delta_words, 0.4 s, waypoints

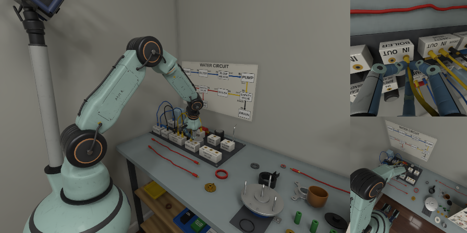R 68 504 941, -5 93 36, -17 -36 92, 2, tips 0 -11 144, 7 5 145, -5 5 146. Base. Camera 590, -2 38 93, 100 5 0

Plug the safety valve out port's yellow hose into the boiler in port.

R down 12 away 2 tipaway 0 open 10t500513493i475485483m521486483 B500500500
